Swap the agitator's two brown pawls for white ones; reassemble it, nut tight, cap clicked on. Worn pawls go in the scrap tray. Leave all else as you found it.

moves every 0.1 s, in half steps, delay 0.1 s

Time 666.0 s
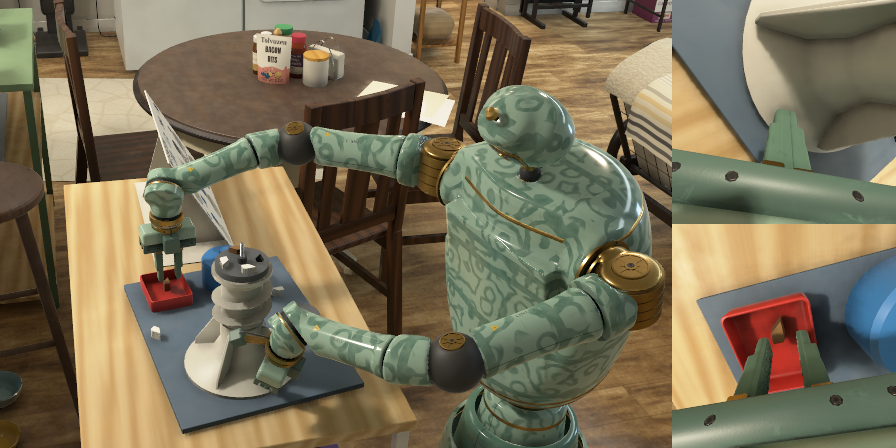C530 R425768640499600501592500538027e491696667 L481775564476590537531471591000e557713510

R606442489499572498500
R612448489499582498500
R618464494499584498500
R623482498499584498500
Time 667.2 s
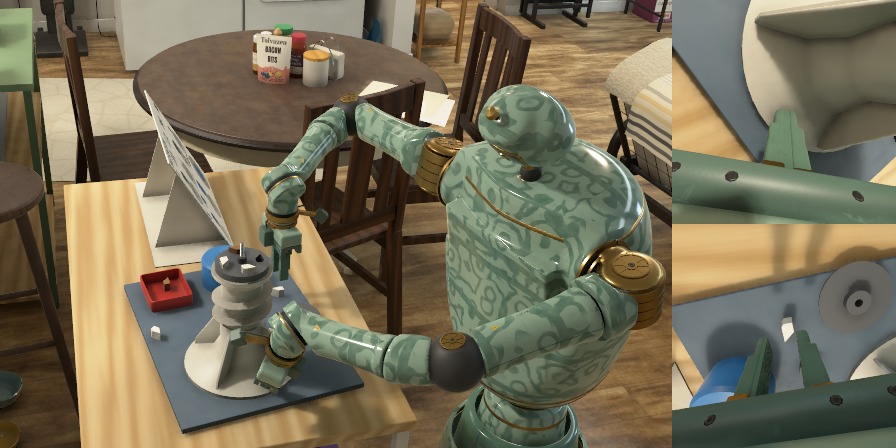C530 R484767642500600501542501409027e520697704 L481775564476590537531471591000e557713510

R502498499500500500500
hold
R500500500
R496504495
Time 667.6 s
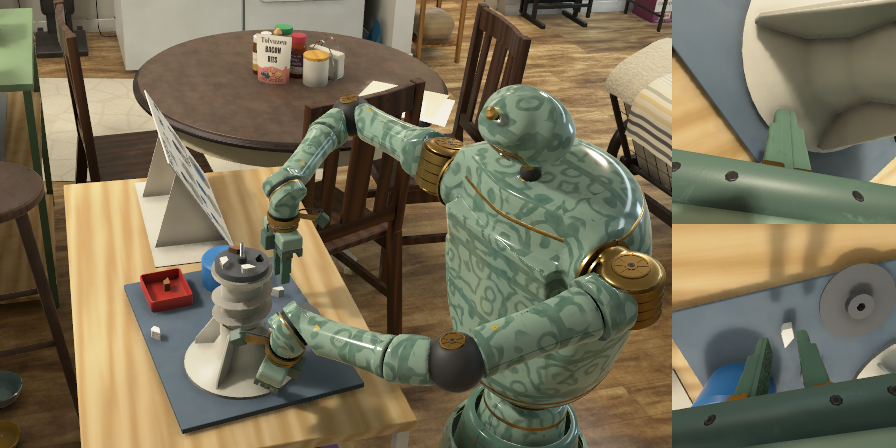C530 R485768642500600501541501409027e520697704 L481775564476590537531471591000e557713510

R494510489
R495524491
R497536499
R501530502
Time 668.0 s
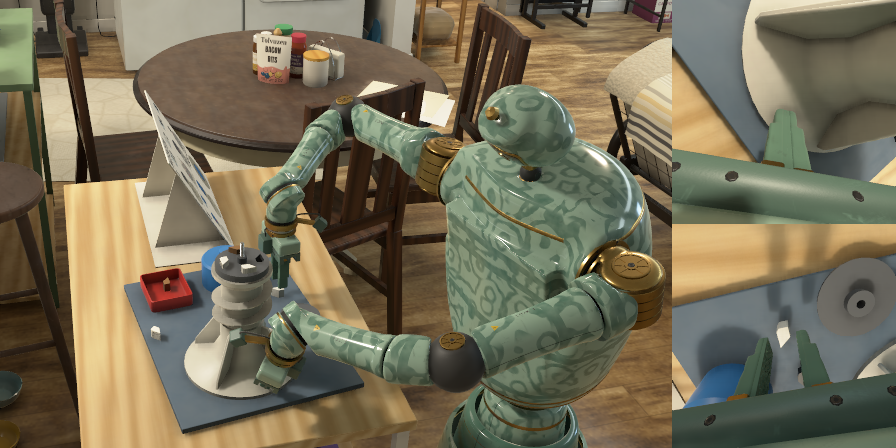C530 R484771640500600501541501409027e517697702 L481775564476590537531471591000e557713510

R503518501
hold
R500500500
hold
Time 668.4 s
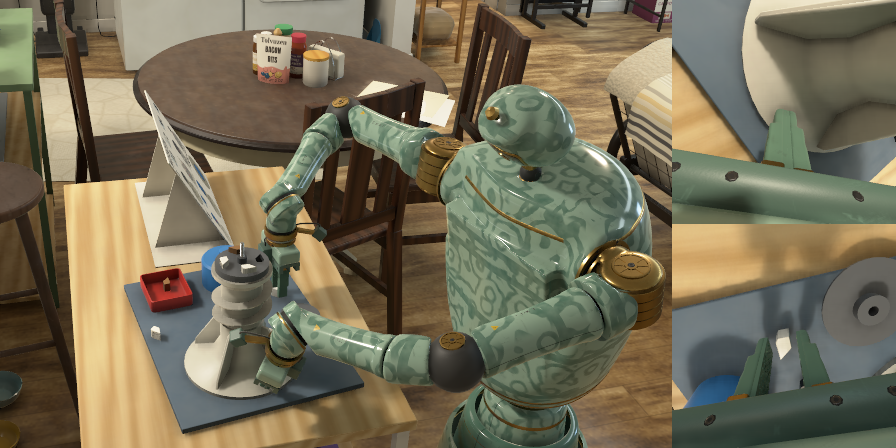C530 R484776641500600501541501409027e516698702 L481775564476590537531471591000e557713510

hold
R502500499500500500481
hold
hold
hold
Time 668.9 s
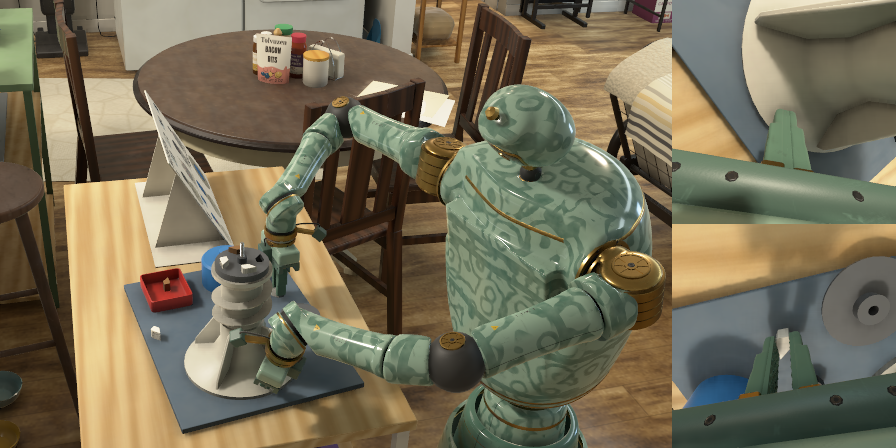C530 R484776641500600501541501409013e516698702 L481775564476590537531471591000e557713510

R500494500
R500466494500504500494
R500432485500512500500
R498404475500532500500
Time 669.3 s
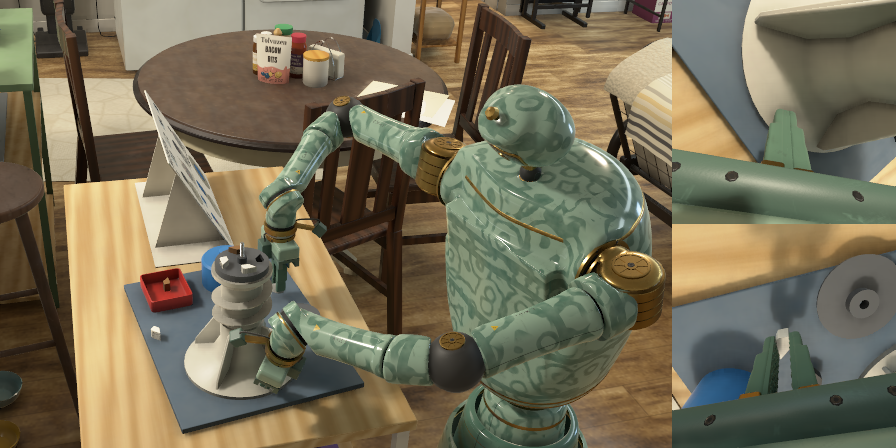C530 R484771640500600500539501408013e517697702 L481775564476590537531471591000e557713510

R496388468500550500500
R496380461500560500500
R495378459499566498500e467464471 Le502500499
R495378459499568498500
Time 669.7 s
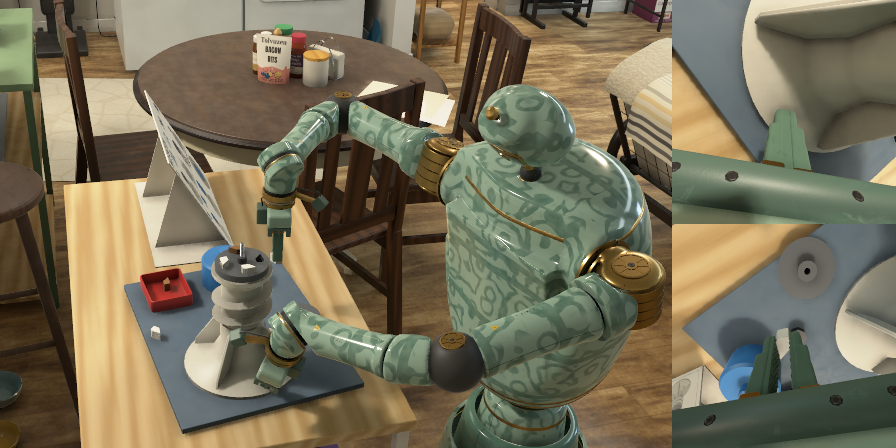C530 R483746632499600500501500400013e514694700 L481775564476590537531471591000e557713510

R495378459500566500500
R496382453500566500500
R492386444500566500500
R490404423499566498500
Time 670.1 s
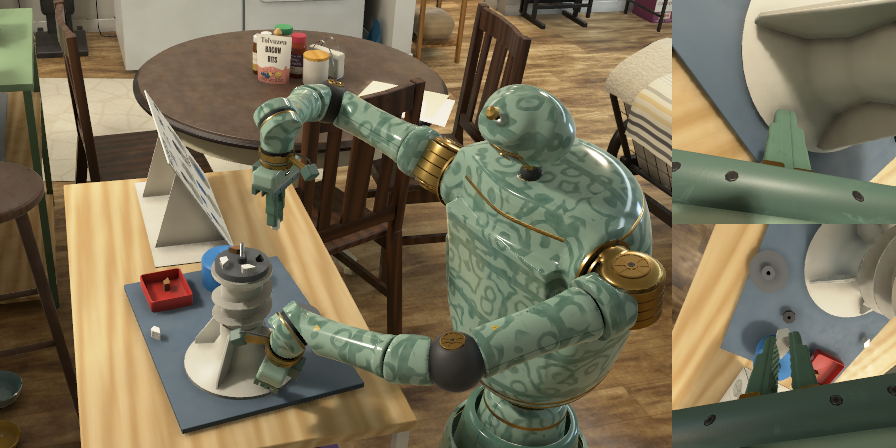C530 R481720623499600501452500412013e506684691 L481775564476590537531471591000e557714510

R488424403499566498500
R486452389500564500500
R486478383501560502500
R489514401498542501500e471494415
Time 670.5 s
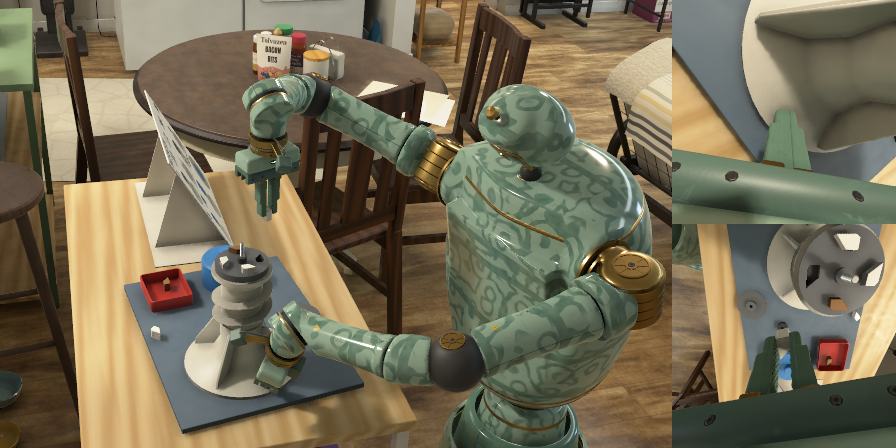C530 R479705601500600502416501446013e496673671 L481775564476590537531471591000e557713510

R491544427498522501500e477516442
R494554462
R498550488
R500530500
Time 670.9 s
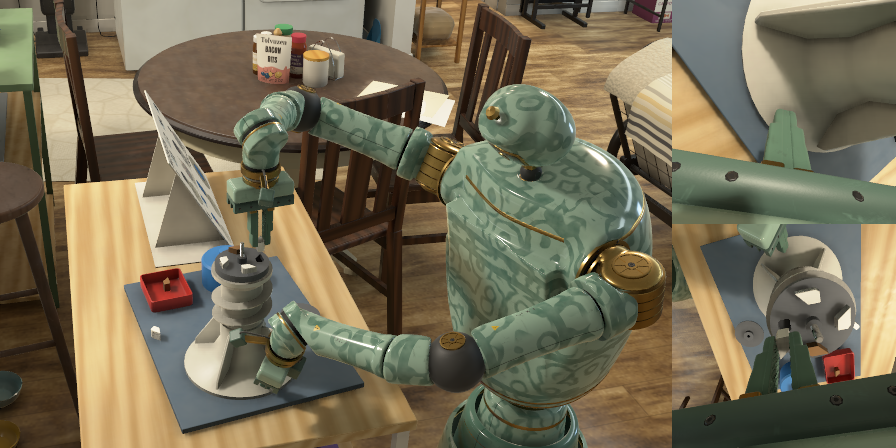C530 R477714587500600501409501459013e491675657 L481775564476590537531471590000e557713511

hold
hold
R502500499
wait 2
R502500499500502500500
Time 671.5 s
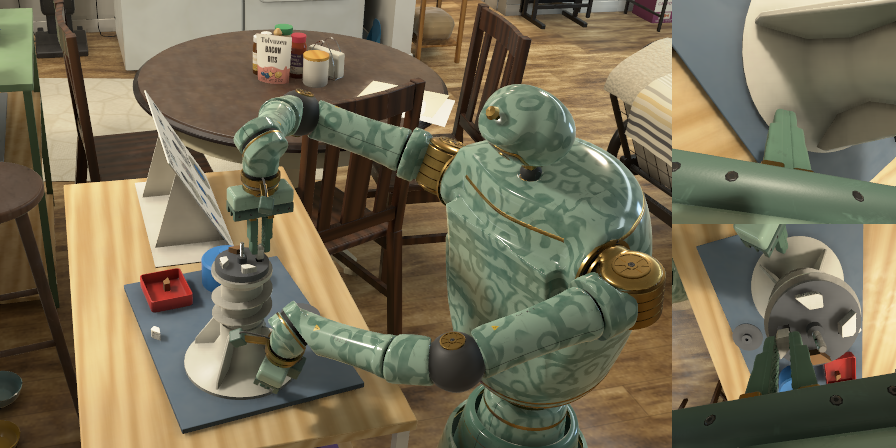C530 R477717587500600501409500459013e491677658 L481775564476590537531471591000e557713510

R501502497
R501504497500502500500
R502506499
R500508500
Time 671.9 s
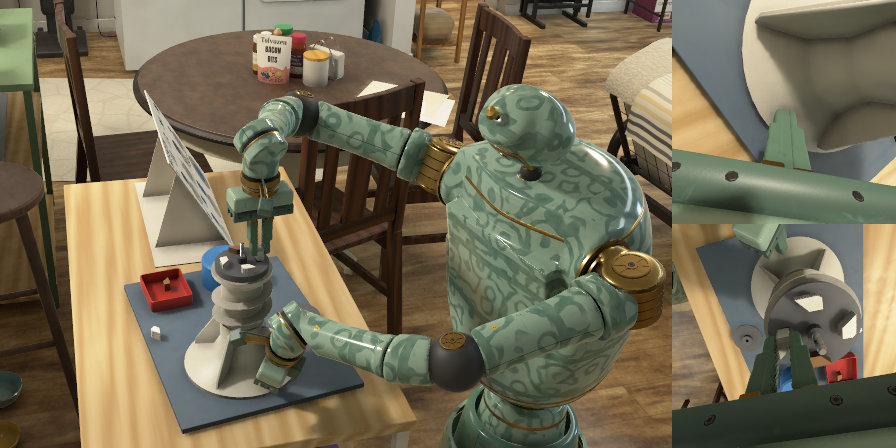C530 R477717587500600501408500460013e491678657 L481775564476590537531471591000e557713510

R501510502
R503510501
R502508499
R500504500
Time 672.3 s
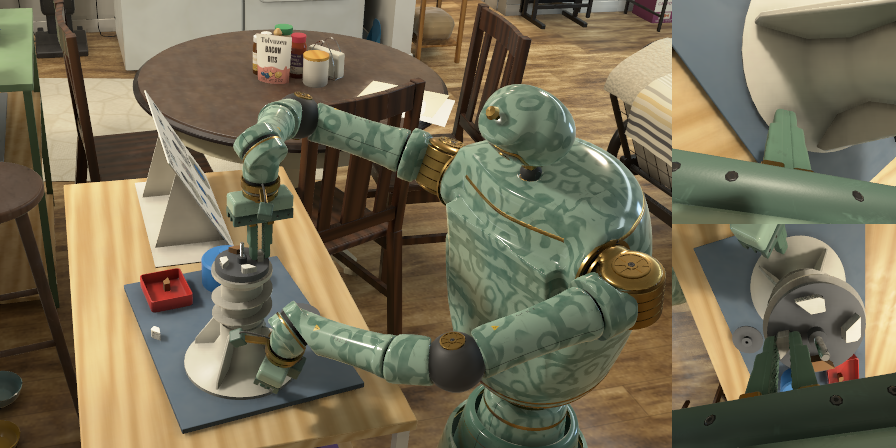C530 R477720587500600501408500460013e490679658 L481775564476590537531471591000e557713510

hold
hold
R500502500500500500510
R500502500500500500508
hold
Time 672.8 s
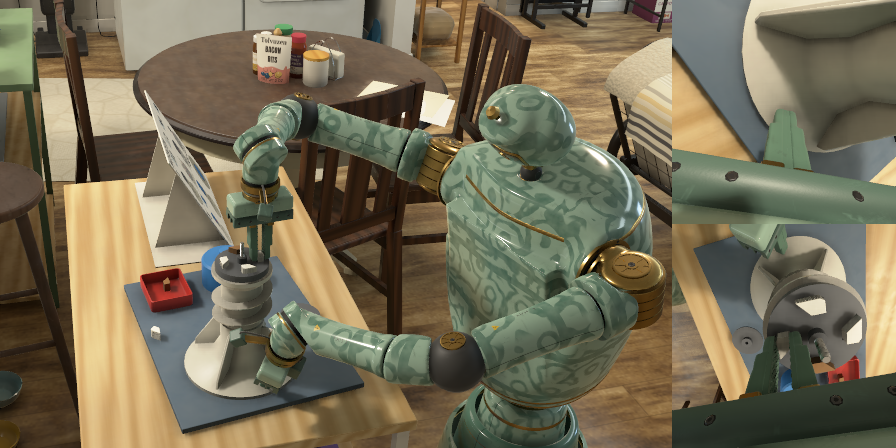C530 R477720587500600501408501460013e490679658 L481775564476590537531471591000e557713511

hold
R503482501
R500446500
R496428501500488500500
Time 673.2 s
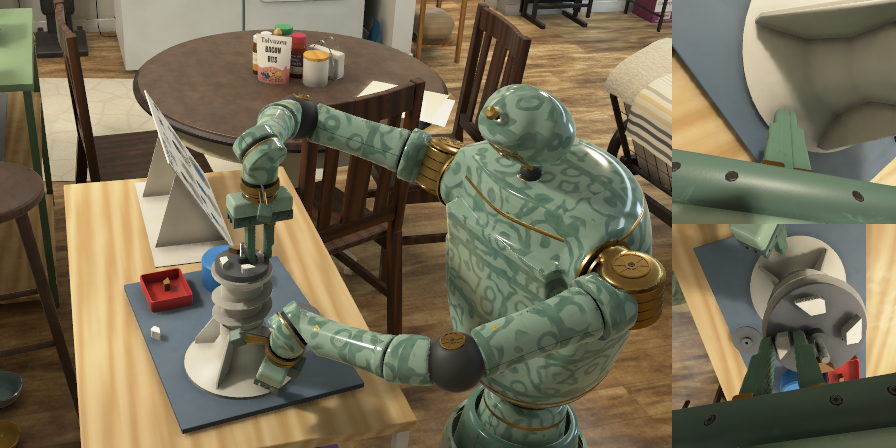C530 R477719587500600501408501460021e490679657 L481775564476590537531471591000e557713510

R491438505500464500500
R484458509500436500500
R478474511500410500500
R476486512500394500500
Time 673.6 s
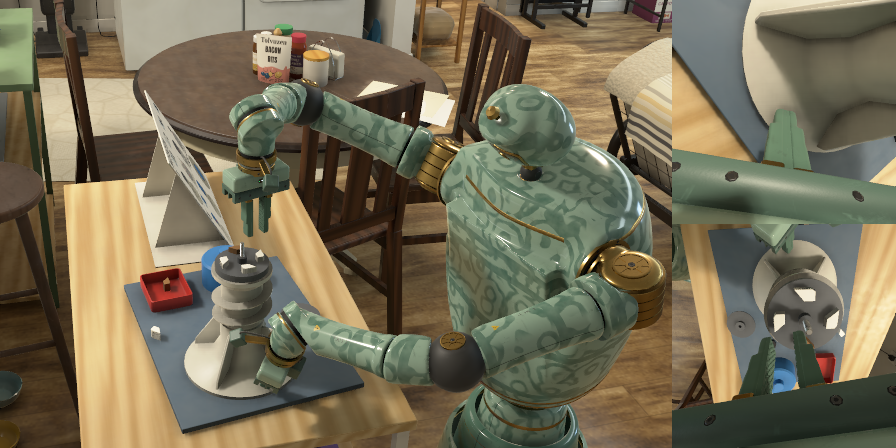C530 R475706588500600501422501437021e492670656 L481775564476590537531471591000e557713511

R476494512500388500500
R478500511500388500500
R482506508500390500500
R483512507500410500500
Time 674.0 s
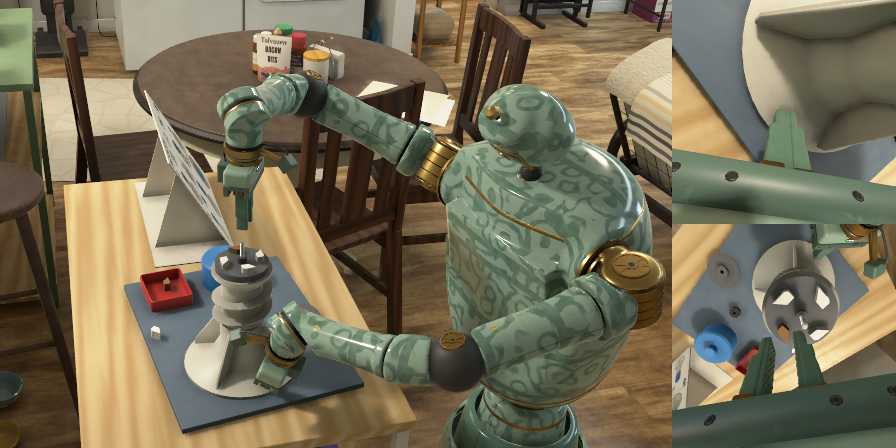C530 R469705590501600501495501400021e494666657 L481775564476590537531471591000e557713510

R490520507500448500500
R495518504498478501500
R499510503
R500502500501498502500
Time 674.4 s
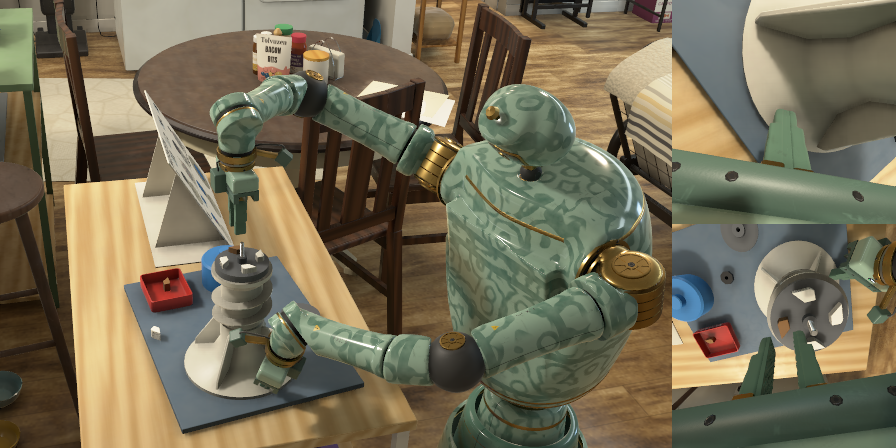C530 R467708592501600501539500408021e494667658 L481775564476590537531471591000e557713510

R502498499
hold
R502506499
R502524499
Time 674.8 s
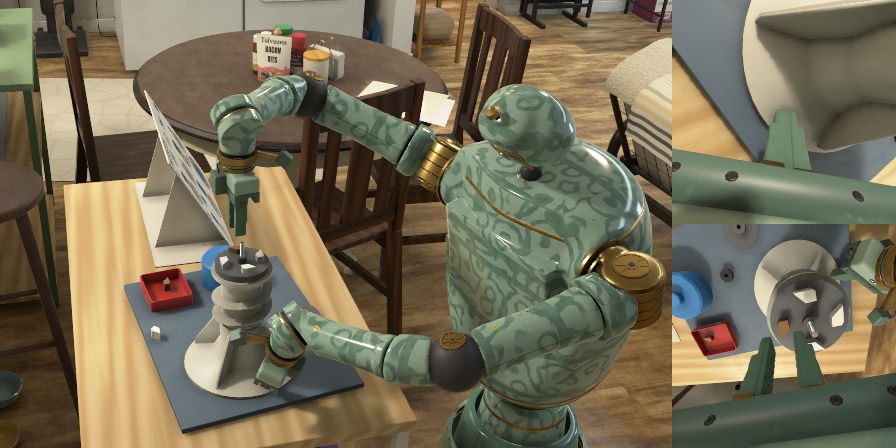C530 R467709592500600501540501408021e494667658 L481775564476590537531471591000e557713510

R500536500
R500540500
R503536501
R503526501
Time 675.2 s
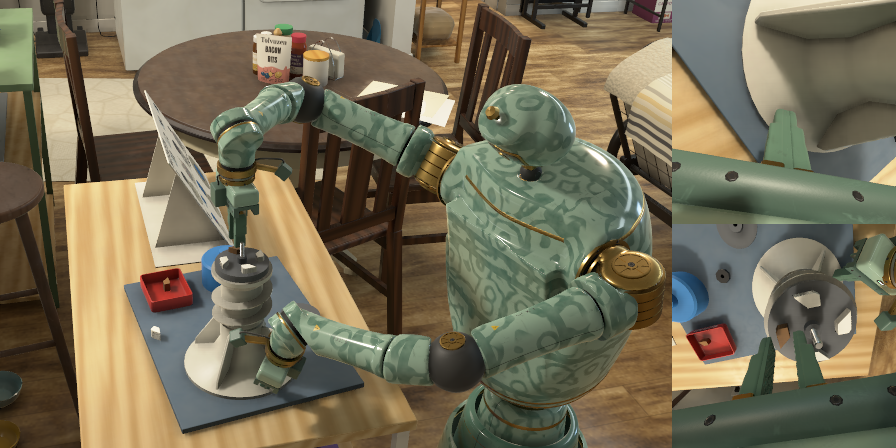C530 R467716591500600501540501408021e493671659 L481775564476590537531471591000e557713510

R502516499
hold
hold
hold
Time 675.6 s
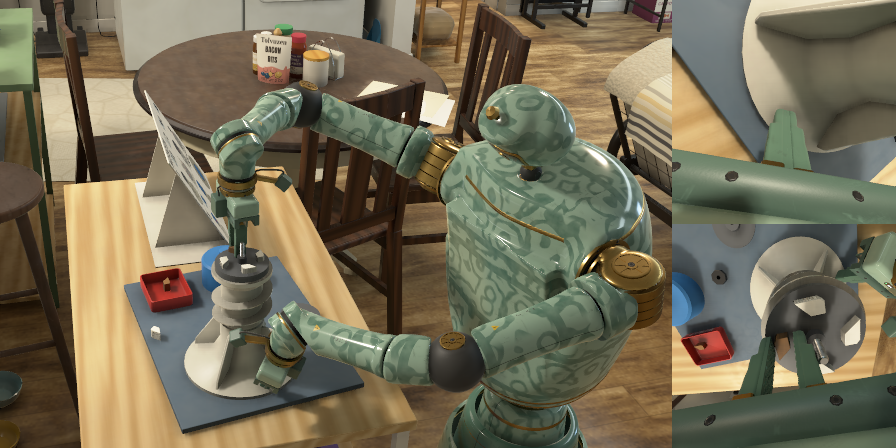C530 R467720591500600501540501408021e492673659 L481775564476590537531471591000e557713510

R501498502500500500487
hold
hold
hold
R502482499
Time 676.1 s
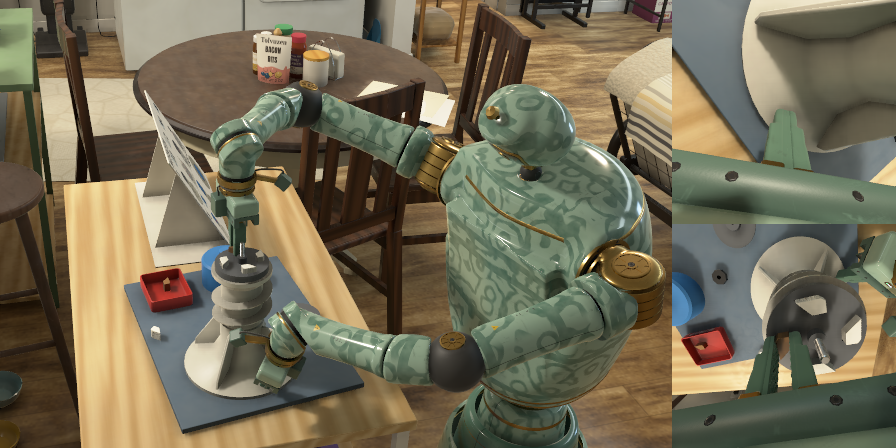C530 R466720592500600501540501408013e492673659 L481775564476590537531471591000e557713510

R502448499498500501495
R491442511
R469474535
R447520552
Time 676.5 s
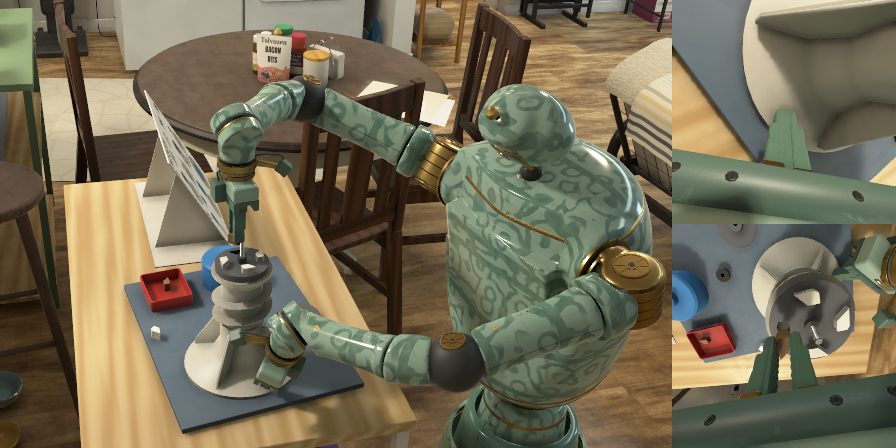C530 R466712592500600500540500408013e493669659 L481775564476590537531471591000e557713510

R442562561
R440584563502500499500
R440590563
R442592563
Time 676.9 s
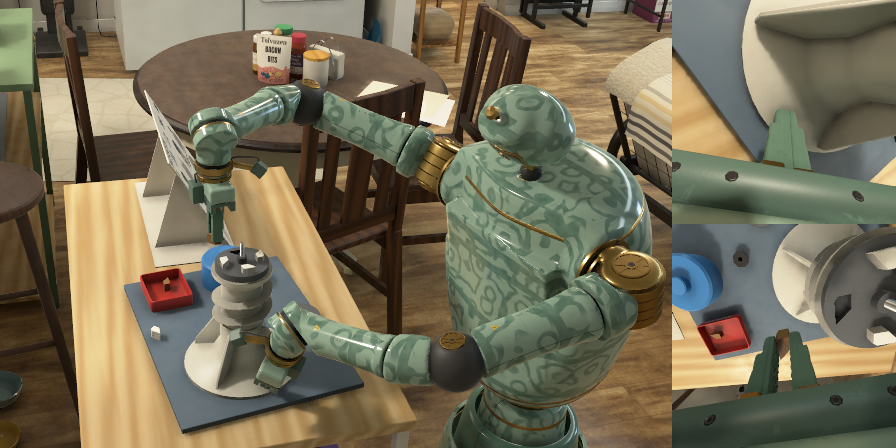C530 R453723605501600500540500408013e493675665 L481775564476590537531471591000e557713510

R442592563
R442590561
R440590561
R445586558
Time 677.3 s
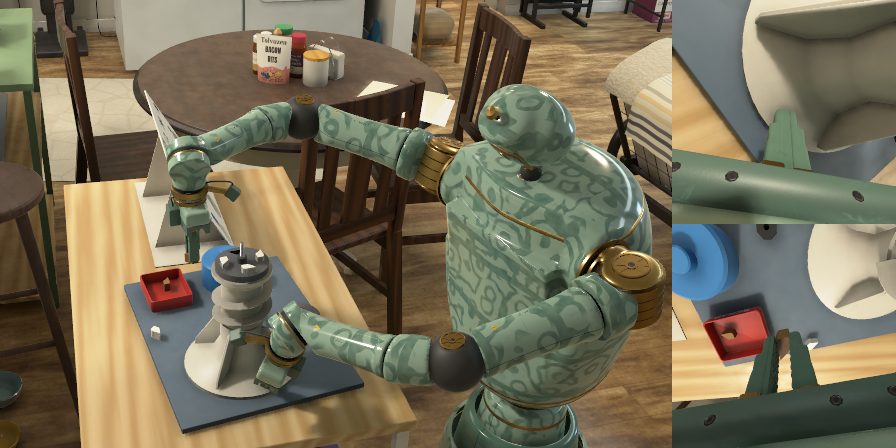C530 R440744618501600500540500408013e492685668 L481775564476590537531471591000e557713510

R453576551
R464564539
R478552522
R490536507501500502500
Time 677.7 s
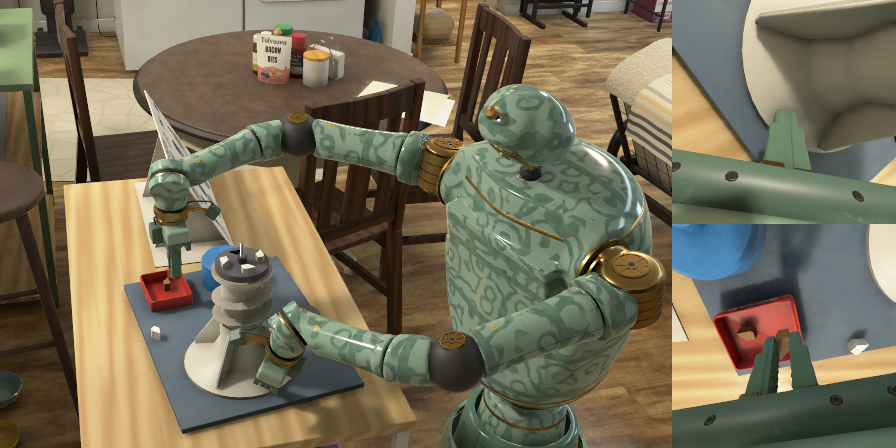C530 R429761630501600500540500408013e491694666 L481775564476590537531471591000e557713510

hold
R500502500
hold
hold
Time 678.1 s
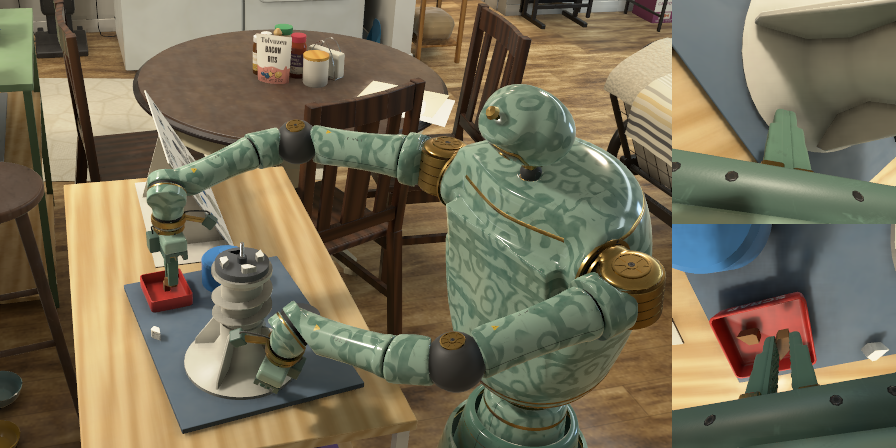C530 R427766631500600500540500408013e490696664 L481775564476590537531471591000e557713510

R500526500
R500550500501500502500
R499542498
R499520498
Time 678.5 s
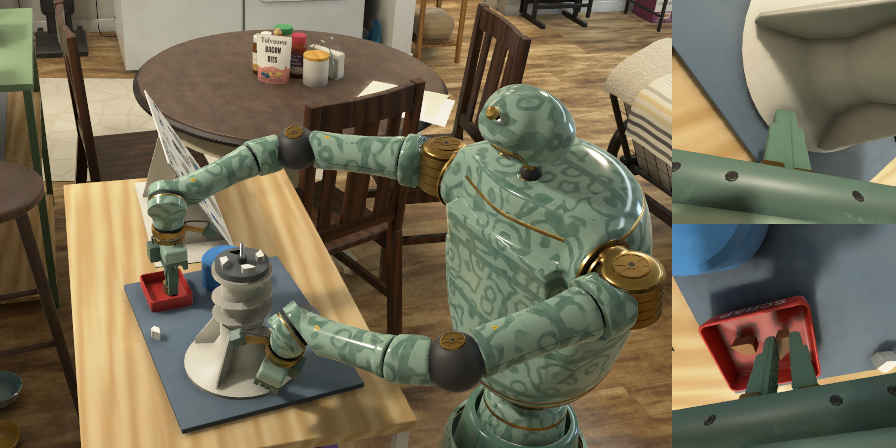C530 R427773630500600501540501408013e490699663 L481775564476590537531471591000e557713511

hold
R503500501
hold
hold
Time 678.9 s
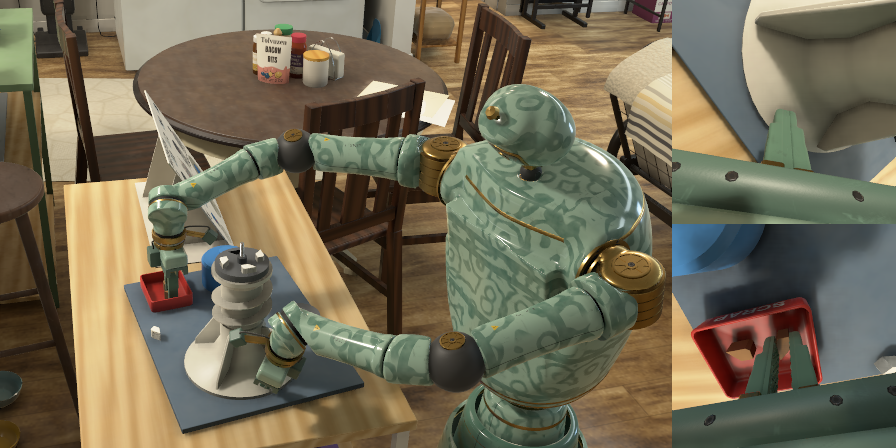C530 R427775630500600501540501408013e490701662 L481775564476590537531471591000e557713511

R500498500500500500514
hold
hold
hold
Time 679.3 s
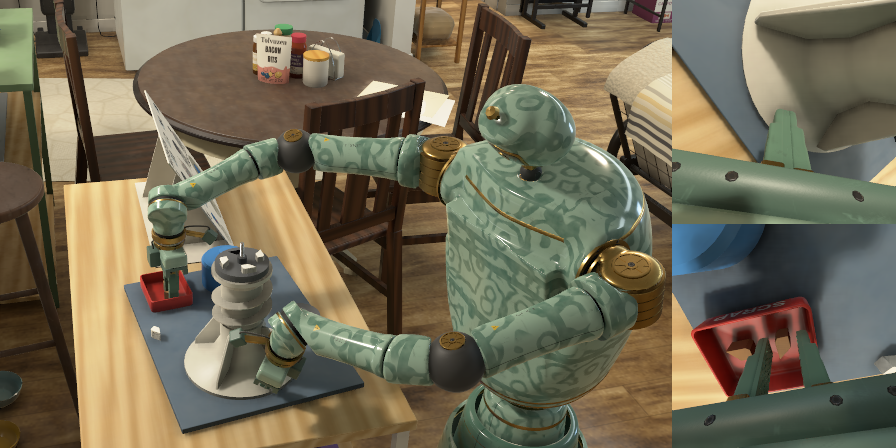C530 R427775630500600501540501408027e490701662 L481775564476590537531471591000e557713511

R502494499
R502470499500498500500
R502442499500490500500
R502428499500462500500
R501424496499432498500
